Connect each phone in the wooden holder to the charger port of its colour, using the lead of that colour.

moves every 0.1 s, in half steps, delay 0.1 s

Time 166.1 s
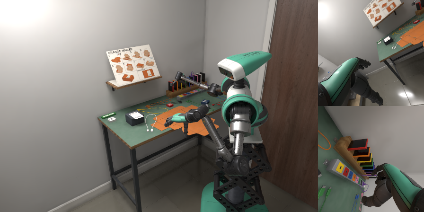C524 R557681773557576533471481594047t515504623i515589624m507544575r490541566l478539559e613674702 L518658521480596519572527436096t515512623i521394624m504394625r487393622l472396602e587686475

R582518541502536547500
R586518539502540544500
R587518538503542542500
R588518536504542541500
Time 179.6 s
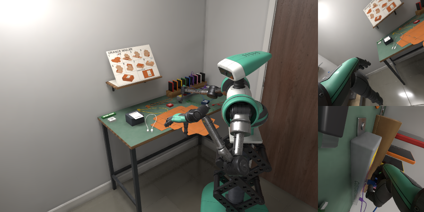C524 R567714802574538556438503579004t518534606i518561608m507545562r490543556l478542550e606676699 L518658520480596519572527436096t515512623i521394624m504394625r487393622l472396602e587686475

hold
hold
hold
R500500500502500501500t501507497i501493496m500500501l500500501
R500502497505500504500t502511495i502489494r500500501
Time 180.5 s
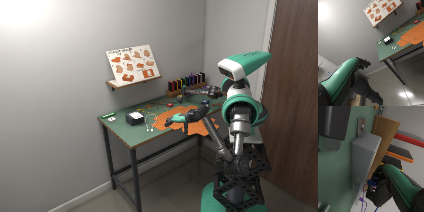C524 R567714802572538558438498579004t517534606i518561608m507545563r490543557l478542551e607677699 L518658520480596519572527436096t515512623i521394624m504394625r487393622l472396602e587686475

R500514500t504522487i505480486
R502518501t505523485i503477483
R502518501t506526482i505475481
R500520500
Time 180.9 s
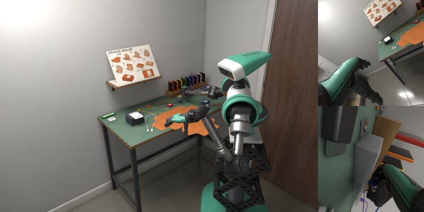C524 R567716802572538558438497579003t516535606i518561608m507545563r490543556l478542551e607678699 L518658520480596519572528436096t515512623i521394624m504394625r487393622l472396602e587686475

hold
R502514501
hold
hold
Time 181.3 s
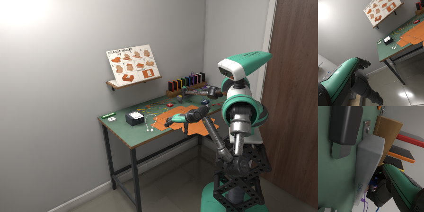C524 R567716802572538558438496579003t516535606i518561608m507545563r490543556l478542551e606678698 L518658520480596519572528436096t515512623i521394624m504394625r487393622l472396602e587686475

R502508501t504514492i503486492
R502504501t500500499i500499500
R502502501t499499500i499501500
R500500500t499498500i499502500
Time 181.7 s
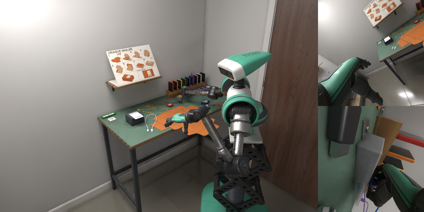C524 R567716802572538558438497579004t515534606i518562608m507545563r490543556l478542551e607678699 L518658520480596519572527436096t515512623i521394624m504394625r487393622l472396602e587686475

Rt500497501i499503500
R498496499t500497502i499503500
R489492492t501491502i499508500m500499504r500499504l501498502
R477484480t502497500i500501500m500499506l501498503
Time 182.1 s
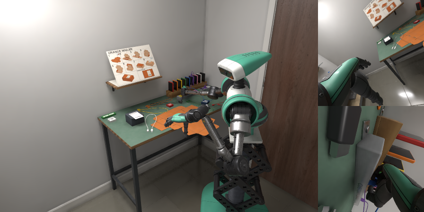C524 R566716802572538558438497579011t515530608i517566608m507545564r490543556l478541552e607678699 L518658521480596518572527436096t515512623i521394624m504394625r487393622l472396602e587686475

R464466465496502499500t502497499i500501500m500500506r500498507l501498506
R457448450493504500500m499500506
R468430433494504501500m499500505r500500503
R486422422494504501500m500499504r500500502l500500502
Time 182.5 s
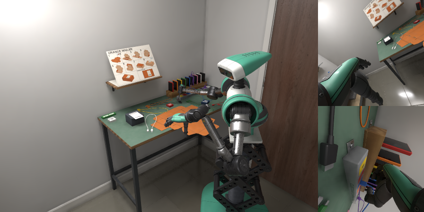C524 R558706791573540556439500580014t517527607i517567608m506544572r490541563l478539557e608679698 L518658521480596518572527436096t515512623i521394624m504394625r487393622l472396602e587686475

R505420421496504502500r500500502
R515428426500506507500l500500502
R526450452502512521500m500500501r500500502
R533472480501520536500r500499501e530498507
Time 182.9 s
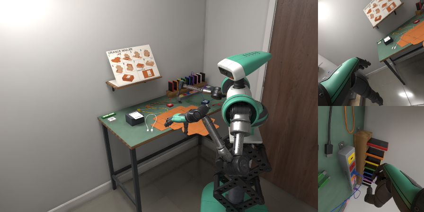C524 R560692777572546553443496582013t517527607i517567608m507543574r490541565l478539559e617680700 L518658520480596519572527436096t515512623i521394624m504394625r487393622l472396602e587686475

R537486500499526544500
R538494509501528548500
R540498510502528551500
R542498511502528551500
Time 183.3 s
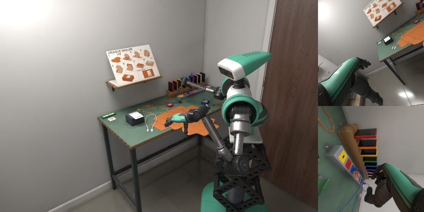C524 R568691777560569540464479591013t517527607i517567608m506543574r490540566l478539560e623681700 L518658521480596519572527436096t515512623i521394624m504394625r487393622l472396602e587686475

R544498511503530550500
R546500512504532548500
R549500512505536546500
R552502511504536545500
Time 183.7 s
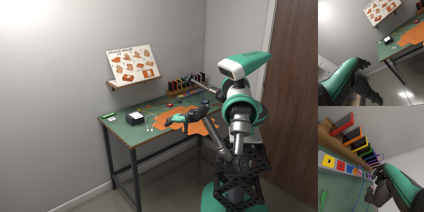C524 R577691779539587530495469595013t517527607i517567608m506543574r490540566l478539560e626686698 L518658521480596519572527436096t515512623i521394624m504394625r487393622l472396602e587686475

R553504512502536544500
R553504512503538542500
R556504512505540544500
R557506510506540542500
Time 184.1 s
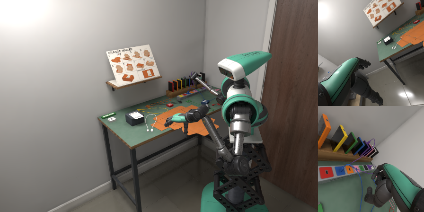C524 R587693782516595525532471590013t517527607i517567608m506543574r490540566l478539560e627691694 L518658521480596519572527436096t515512623i521394624m504394625r487393622l472396602e587686475

R560508510506540539500
R563508510505542536500
R565510507506544535500
R566512505506546535500e498514486
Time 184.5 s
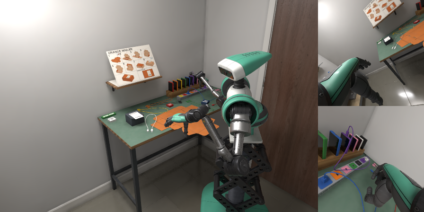C524 R600694784497596527564481574013t517527607i517567608m506543574r490540566l478539560e626695689 L518658521480596519572527436096t515512623i521394624m504394625r487393622l472396602e587686475

R566512505506546535500e497512488
R564510505505544534500e493508490
R549510504505536526500
R535506504504524518500
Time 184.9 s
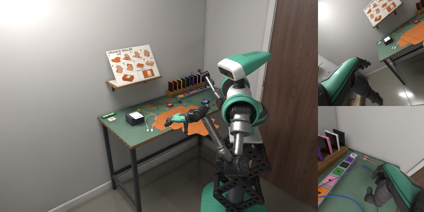C524 R612697785483592534586497551013t517527607i517567608m506543574r490540566l478539560e625697687 L518658521480596519572527436096t515512623i521394624m504394625r487393622l472396602e587686475

R516504502501512508500
R504500501
hold
hold
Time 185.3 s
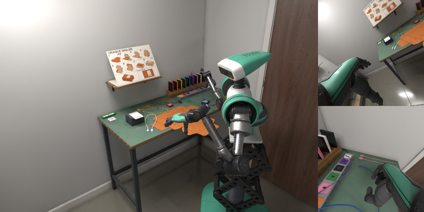C524 R614697785481591536589500546013t517527607i517567608m506543574r490540566l478539560e625697687 L518658521480596519572527436096t515512623i521394624m504394625r487393622l472396602e588686475

R500500500500500500500 B499498500
B494493500
R502500501 B488485501
B482477501
B477470501
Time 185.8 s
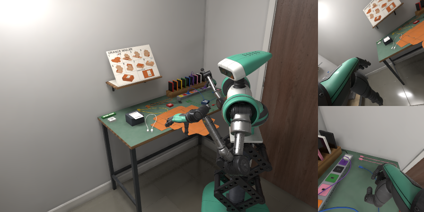C524 R617697788482591536589500546013t517527607i517567608m506543574r490540566l478539560e630697691 L521659523480596519572527436096t515512623i521394624m504394625r487393622l472396602e593686480

B474466501
B472465502
B473466502
B475468502
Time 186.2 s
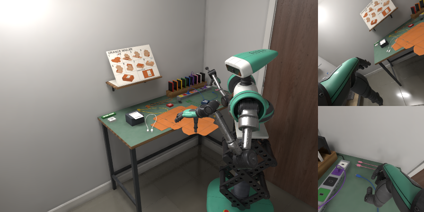C524 R631697800481591536589500546013t517527607i517567608m506543574r490540566l478539560e644697703 L537658535480596518572527436096t515512623i521394624m504394625r487393622l472396602e608686491

B479472501
B483479501
B489486500
hold
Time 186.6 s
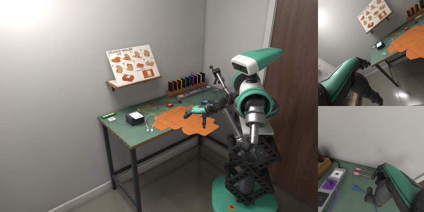C524 R642698809481592535588501547013t517527607i517567608m506543574r490540566l478539560e653697711 L548658544479596518572527437096t515512623i521394624m504394625r487393622l472396602e618686499

hold
hold
R494516501 B500499500
R497540508
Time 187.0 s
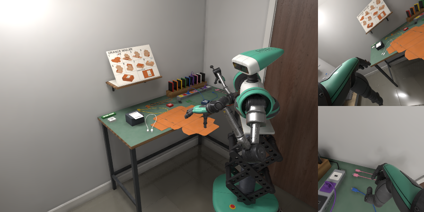C524 R641697809481591536588500547013t517527607i517567608m506543574r490540566l478539560e653697710 L547659543480596518572527437096t515512623i521394624m504394625r487393622l472396602e618686499

R496562512500502500500
R492570511
R487568508
R488560506501502498500
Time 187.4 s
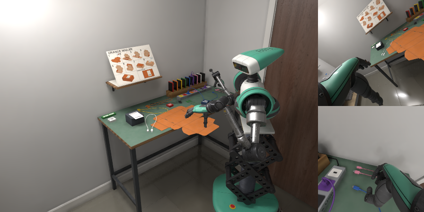C524 R640710812481591536589500546013t517527607i517567608m506543574r490540566l478539560e652700708 L548658544480596518572527437096t515512623i521394624m504394625r487393622l472396602e618686499

R494548505
R496530505
R498514503
hold
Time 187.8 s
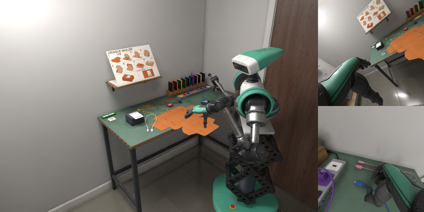C524 R639719813482591536589500545013t517527607i517567608m506543574r490540566l478539560e652701706 L548658544480596518572527437096t515512623i521394624m504394625r487393622l472396602e618686499

hold
hold
R491504518500498500500
R481512538
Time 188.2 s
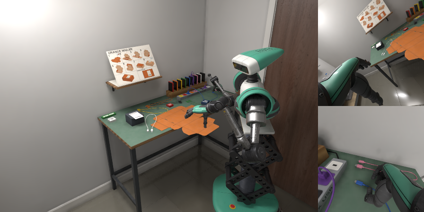C524 R638719813482591536589499545013t517527607i517567608m506543574r490540566l478539560e651700707 L548658544480596518572527437096t515512623i521394624m504394625r487393622l472396602e618686499

R479518544500498500500
R484526535499498502500
R490528520
R497526508
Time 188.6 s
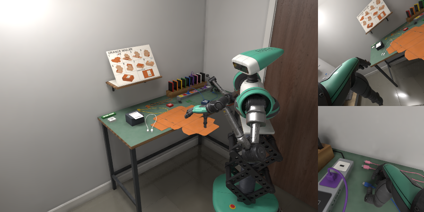C524 R635724821481592535589500547013t517527607i517567608m506543574r490540566l478539560e649695712 L548658544480596518572527437096t515512623i521394624m504394625r487393622l472396602e618686499

R500520500
R500516497
hold
hold
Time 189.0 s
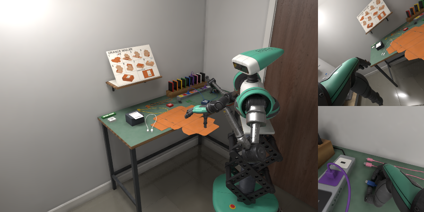C524 R634728821481591536588500547013t517527607i517567608m506543574r490540566l478539560e649696712 L548658544480596518572527437096t515512623i521394624m504394625r487393622l472396602e618686499

R500504500
hold
Rt500503500i500498500
Rt500503499i500497499m500500499
R500506500t500505498i500495498m500500497r500501498l501501498
Rt500507497i501493497r500500497
Rm500500497l501501497
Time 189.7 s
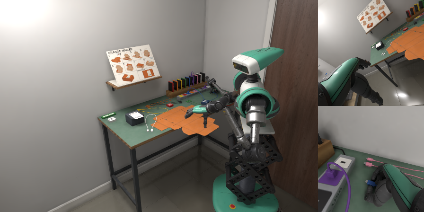C524 R634728821481591536588500547007t518531605i518563606m506543572r490540564l479540558e649696712 L548658544480596518572527437096t515512623i521394624m504394625r487393622l472396602e618686499

Rt500505499m500500497r500500497
Rt500503500i500497500m500500497r500500497l500500498
Rt500503500m500500497r500500497l500500498
Rt500504500i500496500m500500497r500500497l500500498
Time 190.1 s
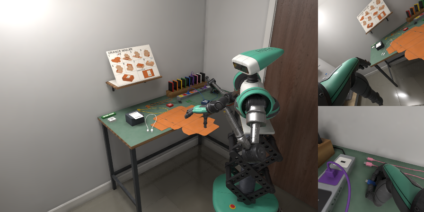C524 R634728821481591536588500547002t518535604i518560606m507543568r490540561l479540555e649696712 L548658544480596518572527437096t515512623i521394624m504394625r487393622l472396602e618686499

Ri501495499m500500497l500501498
Rt501505499m500500497r500501497l500501498
Rt500506498i501494498m500500497l500501498
Rt500505498i500496498m500500499
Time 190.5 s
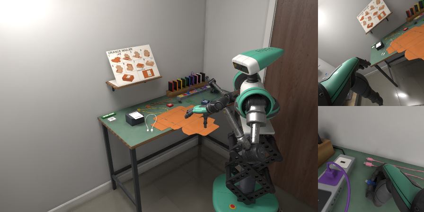C524 R634728821481591536588500547001t518535605i519559607m507543564r490541558l478541552e649696712 L548658544480596518572527437096t515512623i521394624m504394625r487393622l472396602e618686499

Rt500501499i500499499m500500501r500500501l500500501
Rt500499500i500501500
Rt500498500
Rt500497500i500502500r500499501
Rt500497500i500503500
Rt500494503i499506501m500500502r500500501l500499501
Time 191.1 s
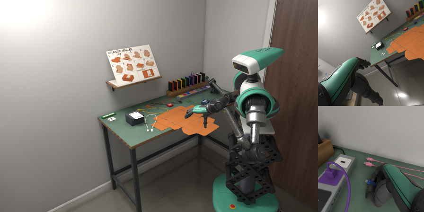C524 R634728821481591536588500547004t518533604i519561606m507543565r491540559l478541554e649696712 L548658544480596518572527437096t515512623i521394624m504394625r487393622l472396602e618686499

Rt499493503i498508502m500500505r500500502l501498503
Rt499492502i498508502m500500506r500499503l500499504
Rt499493502i499506502m500500506r500500502l501499504
Rt499494501r500500502
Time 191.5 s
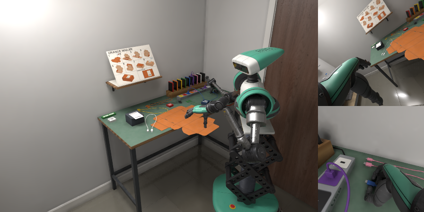C524 R634728821481591536588500547013t518527606i517567607m507543572r491539562l478540557e649696712 L548658544480596518572527437096t515512623i521394624m504394625r487393622l472396602e618686499

Rt499497501m500500503r499501504l500500502
Rt499502500i500498500m500501500r499501503
R500504500t500506498i501494498m500500497r500501499l500500498
R500502500t500508498i501493498r500500497
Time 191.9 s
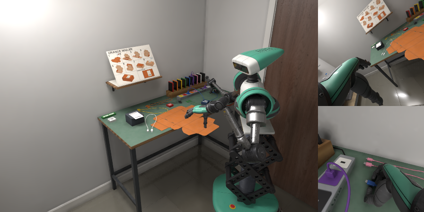C524 R634728821481591536588500547013t518527606i517567607m507544573r490540565l478539559e649696712 L548658544480596518572527437096t515512623i521394624m504394625r487393622l472396602e618686499

R500492500m500500497r500500497l501501497
R502482497m500500497r500500497l501501498
R507472488t500495502i499505502m500500502r500500502l500500502e515508494
R512472477m500499504r500501503l500499503e518514486
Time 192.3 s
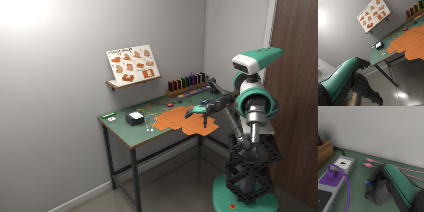C524 R635725820481592535588500547005t518532605i518562606m507543569r490540562l479540556e650697711 L548658544480596518572527437096t515512623i521394624m504394625r487393622l472396602e618686499

R518474469501498498500m500500505
R518480466r500500502
R514488471l500500501
R509492482
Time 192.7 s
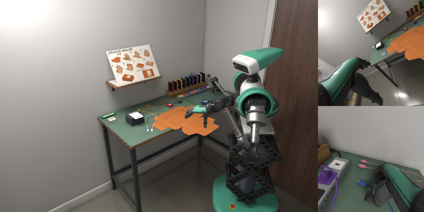C524 R638720814481591536588500547013t518527606i517567607m507543574r490541565l479539559e653701707 L548658544480596518572527437096t515512623i521394624m504394625r487393622l472396602e618686499

R506496492r500500501
hold
hold
hold
R490502520
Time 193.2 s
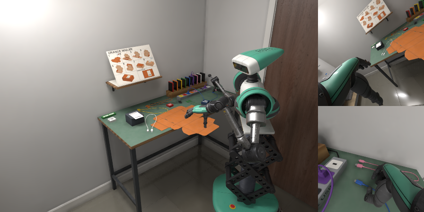C524 R639720813481591536588500547013t518527606i517567607m507543574r490541566l478539560e653701706 L548658544480596518572527437096t515512623i521394624m504394625r487393622l472396602e618686499

R480506540
R478514543
R484522535
R491528518
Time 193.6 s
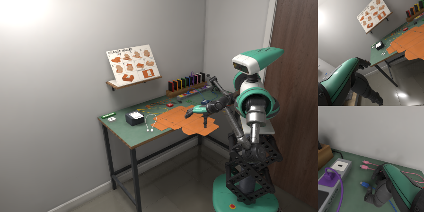C524 R635722820481592535588500547013t518527606i517567607m507543574r490541566l478539560e650696712 L548658544480596518572527437096t515512623i521394624m504394625r487393622l472396602e618686499

R498526506
R498522499
R500514500
R500508500
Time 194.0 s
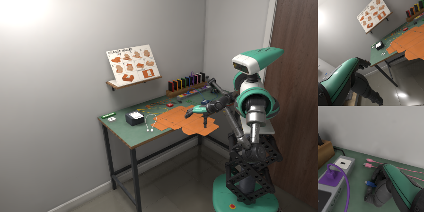C524 R635727821481591536588500547013t518527606i517567607m507543574r490541566l478539560e649696712 L548658544480596518572527437096t515512623i521394624m504394625r487393622l472396602e618686499

hold
Rt499500500
hold
Rt499502500i500498500
hold
R500504500t500505499i501495499m500500497r500500497l501500498
Rt500508498i501494498
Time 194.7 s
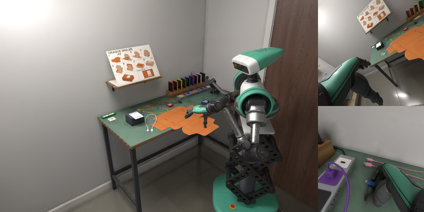C524 R635728821481591536588500547012t518528606i517566607m507543574r490541566l478539560e649696712 L548658544480596518572527437096t515512623i521394624m504394625r487393622l472396602e618686499

Ri501494498m500500497r500500497l501500497
Rt500506498m500500497r500500497l501500497
Rt500504499i500497499m500500497r500500497
Ri500497499m500500497r500500497l500500498
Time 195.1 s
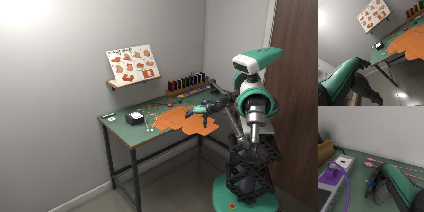C524 R635728821481591536588500547002t518534604i518560606m507543570r490540562l479539556e649696712 L548658544480596518572527437096t515512623i521394624m504394625r487393622l472396602e618686499

Rt500504499i500496499m500500497r500500497l500500498
Rt500504499i501495499m500500497l500500498
Rt500505499m500500497r500501497l500501498
Rm500500497l500501498
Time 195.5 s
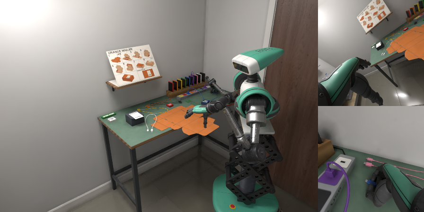C524 R635728821481591536588500547001t518535605i518560606m507543566r490540559l479539554e650696712 L548658544480596518572527437096t515512623i521394624m504394625r487393622l472396602e618686499

R500502500499498502500t500506498i501495498m500501498
Rm500501498r499501499l500501499
R500504500500500500500
hold
